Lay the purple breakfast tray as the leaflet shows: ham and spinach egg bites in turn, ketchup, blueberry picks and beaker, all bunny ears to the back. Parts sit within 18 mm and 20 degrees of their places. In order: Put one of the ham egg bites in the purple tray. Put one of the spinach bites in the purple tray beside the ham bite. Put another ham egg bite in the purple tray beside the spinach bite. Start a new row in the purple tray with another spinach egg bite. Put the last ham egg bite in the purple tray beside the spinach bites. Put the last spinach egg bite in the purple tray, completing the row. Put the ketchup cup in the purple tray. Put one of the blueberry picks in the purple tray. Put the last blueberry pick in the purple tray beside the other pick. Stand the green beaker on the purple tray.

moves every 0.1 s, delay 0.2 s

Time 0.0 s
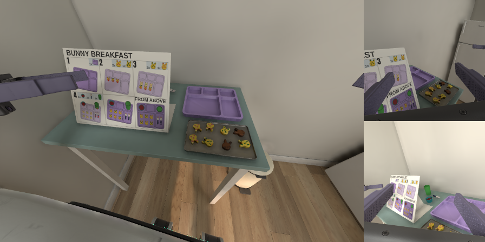C548 R567520291438507578574538556128e613590237 L448533315588507548548469418128e395596250 E513547

hold
R499496501499500499500 L500504498500499500500
R498489503498501497500 L501510495499498499500
R496484505497502495500 L501514493499497498500
R494483507496503493500 L501514493498496498500
R493485508495503492500 L501511495498497499500
R493487508494503492500
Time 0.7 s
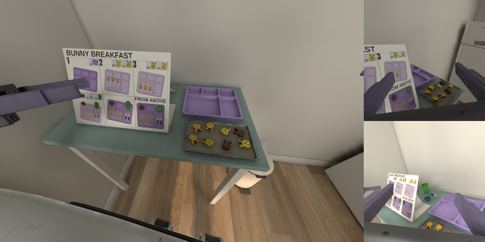C548 R566515293440514579577535553128e620581238 L449538312586506551550467420128e400600247 E513547

R492491509493504492500
R492494509493504492500
R493498509493504492500
R493501509493504492500
R493504509493504493500
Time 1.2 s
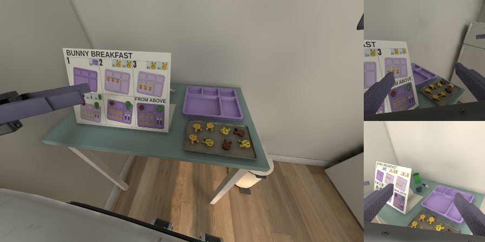C548 R562509298450533580586528542128e633554239 L449540312585506553551466421128e403602243 E513547

R493508509492505493500
R492512509492505492500
R492515509492505493500
R492519509491505493500e493480512
R492522509491505493500e496480506
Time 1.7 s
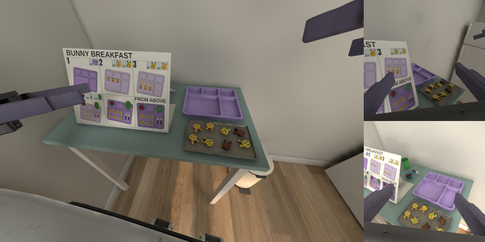C548 R558514303463552577593521531128e631537247 L449540312585506553551466421128e403602243 E513547

R493525509491505494500e496484505
R493529509490505495500e494487507
R492533509490505495500e493488508
R492536509490506494500e491492513
R493539508490506494500e489497516
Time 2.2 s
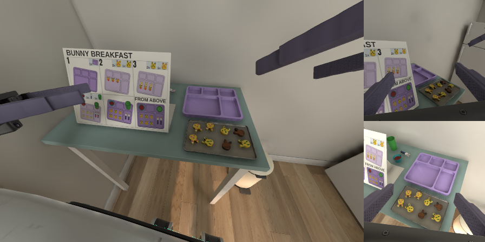C548 R554528308478569569598514517128e628528252 L449540312585506553551466421128e402602243 E513547

R493543509490506495500e490497513
R493547509490506496500e490501513
R493549509490506496500e487509518
R493551508490506496500e485514520
R493551508490506497500e486516518
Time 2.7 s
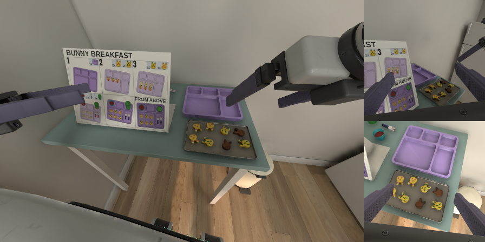C547 R550552313493583556600506504128e622526260 L449539312585506553551466421128e402602244 E513547

R494545506492505498500
R496537504494504498500
R498524503
R499509501499501500500
hold
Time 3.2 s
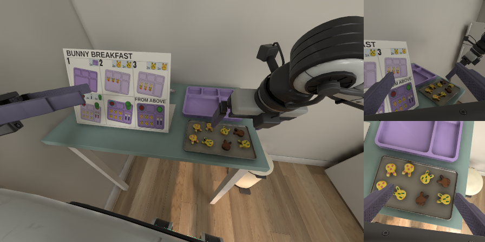C548 R547576317503591542600500494128e615534269 L449540312585506552551466421128e403603243 E513547

R500499500
hold
B502500506
B508500520
R499500501 L499500500500499500500 B516501538
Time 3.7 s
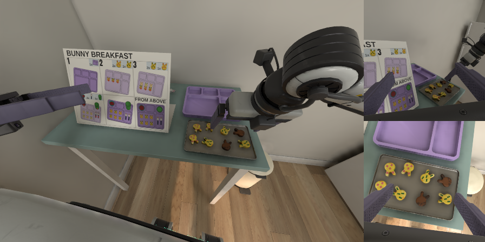C547 R547577317503591542600500493128e615535269 L449540312585506552551466421128e403603243 E513547

B522501552
L499501501 B524501559
B523501558
B520501549
B514501535
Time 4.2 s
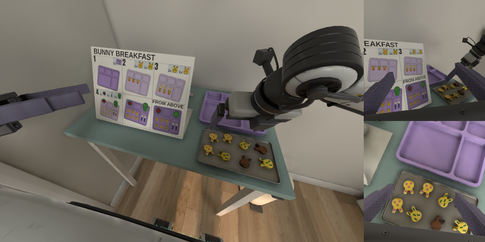C548 R546577317503591542600500493128e615535265 L449540311584506553552466422128e403603244 E513547

B506500517
L501499499
hold
R501500500
hold
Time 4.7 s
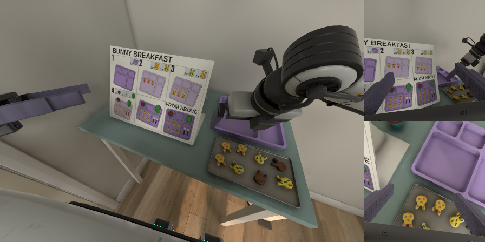C547 R546577317503591542600500493128e614535270 L449540311584506553552466422128e403603243 E513547

hold
E499500
E486499
E458498
E426496
E402495
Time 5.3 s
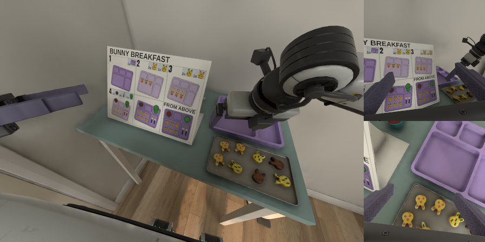C547 R544577318501591542600500496128e614536273 L446540310583506556554466423128e403603240 E512547

E396495
E410496
E441497
hold
hold
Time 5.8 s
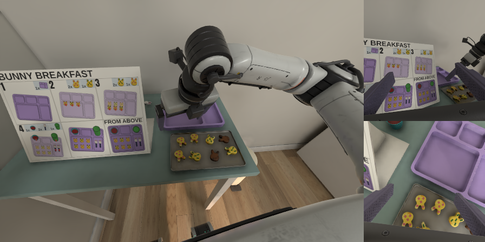C546 R499578326482591538590500544128e581536319 L416540273547506588584466458128e410603191 E484545

hold
hold
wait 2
R503502500498503499460
R506504501496506498460
R509507501493509496460e499494500
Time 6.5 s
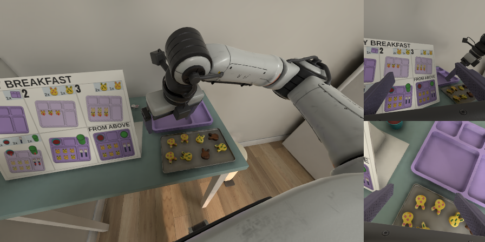C546 R492578326479591536587500549128e575536324 L414540267541506591586466463128e413603185 E480545

R512509501490511495460e500489499
R513511502489513496460e503496499 Le501499500
R514513502489514497460
R515516502489514497500
R514517502488513497500
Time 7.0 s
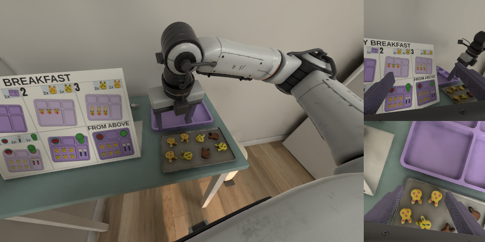C546 R498581326491596525594500533088e576533323 L414540267541506591586466463128e413603185 E480545

R513516502489512498500
R512516501490512499500
R509513501492509499500
R506509501495506499500
R503505500497503500500
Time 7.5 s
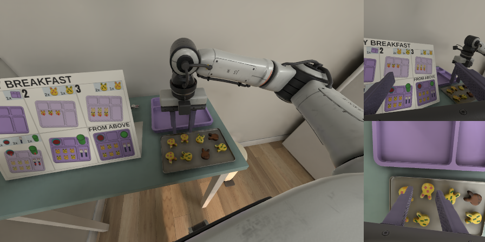C546 R505591327499600505600500508048e579539323 L414541267541506591586466463128e413603185 E480545

R501501500499501500500
hold
R500500500
R500502500
R500510500
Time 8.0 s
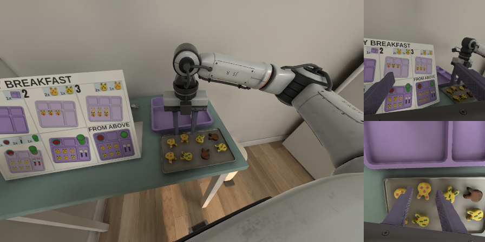C546 R507594328500600500600500502048e580541323 L414541267541506591586466463128e413603185 E480545

R500518501
R500518501
R500515500500500500482
R500510500
R500506500
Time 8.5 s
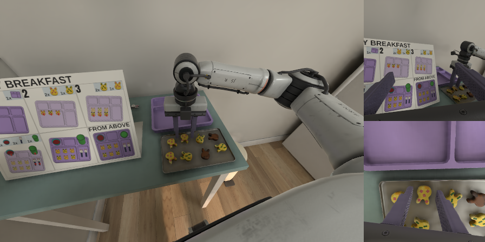C546 R507600328500600500600500502048e581544322 L414540267541506591586466463128e413603185 E480545

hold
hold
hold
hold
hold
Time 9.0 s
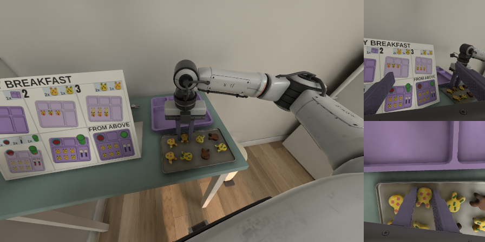C546 R507603328500600500600500502031e581545322 L414541267541506591586466463128e413603185 E480545

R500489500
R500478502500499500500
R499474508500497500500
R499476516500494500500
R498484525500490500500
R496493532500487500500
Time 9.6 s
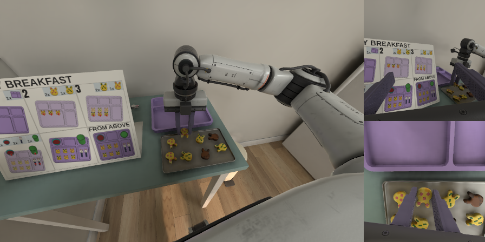C546 R506594330500600500600500506032e580542323 L414541267541506591586466463128e413603185 E480545

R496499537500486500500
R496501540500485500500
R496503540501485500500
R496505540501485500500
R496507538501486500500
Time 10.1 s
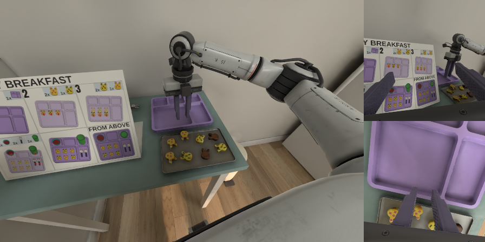C546 R504591349500600499595500531030e574539324 L414540267541506591587466463128e413603185 E480545

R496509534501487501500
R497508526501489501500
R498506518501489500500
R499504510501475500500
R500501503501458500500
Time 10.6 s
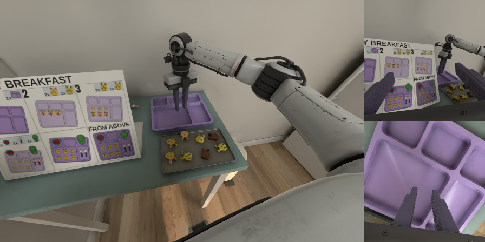C546 R503595367500600499585501553030e564538325 L414541267541506591587466463128e413603185 E480545

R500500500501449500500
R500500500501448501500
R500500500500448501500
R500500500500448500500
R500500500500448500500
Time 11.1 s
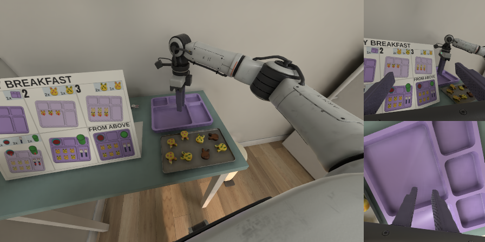C546 R503595368500600500518500598030e563538325 L414541267541506591586466463128e413603185 E480545

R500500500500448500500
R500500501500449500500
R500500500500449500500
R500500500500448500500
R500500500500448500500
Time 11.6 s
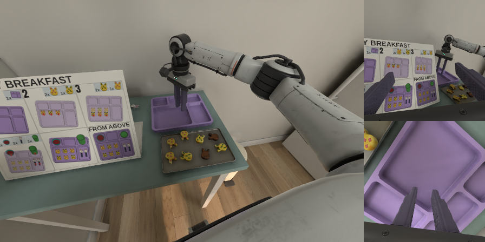C546 R502595369500600500428500569030e563537325 L414541267541506591586466463128e413603185 E480545

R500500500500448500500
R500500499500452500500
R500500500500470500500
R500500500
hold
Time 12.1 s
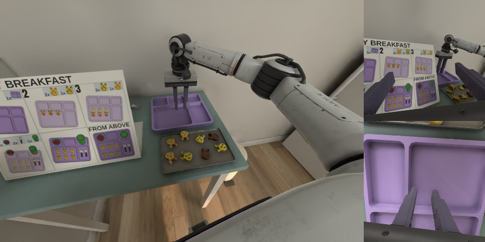C546 R502595368500600500401500489030e563537325 L414541267541506591586466463128e413603185 E480545

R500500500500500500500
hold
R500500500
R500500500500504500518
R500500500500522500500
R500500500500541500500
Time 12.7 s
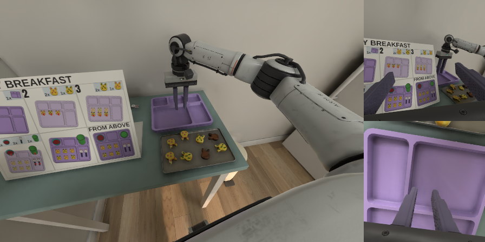C546 R502595369500600500402500481030e563537325 L414541267541506591586466463128e413603185 E480545

R500500500500549500500
R500500500500550500500
R500500500500551500500
R500500500500551500500
R500500500500550500500
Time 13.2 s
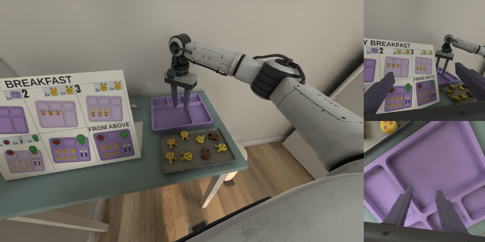C546 R502595369500600500418500557048e563537325 L414541267541506591586466463128e413603185 E480545

R500500500500550500500
R500500500500551500500
R500500500500551500500
R500500500500551500500
R500500500500551500500
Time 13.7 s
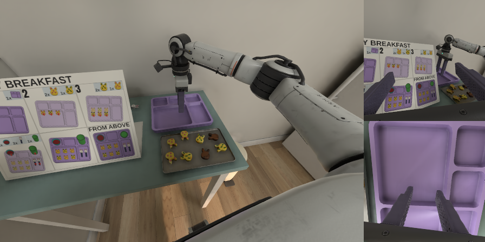C546 R503595368500600500500500600048e563538325 L414541267541506591586466463128e413603185 E480545

R500500500500551500500
R500499498500548500500
R501497491501532501500
R502494481503516502500
R504491469504512503500
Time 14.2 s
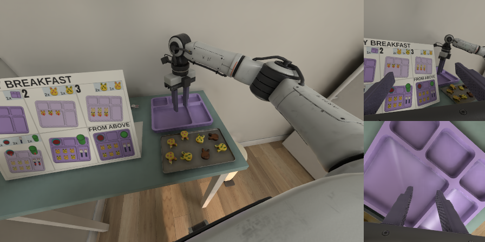C546 R502595368500600500580500560048e563538325 L414541267541506591586466463128e413603185 E480545

R505490460504514503500
R505493455505516503500
R505496453506517503500
R505499454505516502500
R505502458505514502500
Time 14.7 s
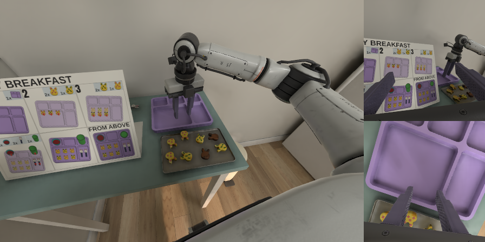C546 R505591348496599511593500536048e578539323 L414541267541506591586466463128e413603185 E480545

R504504468504511501500
R503504478502508500500
R501503488500504500500
hold
hold
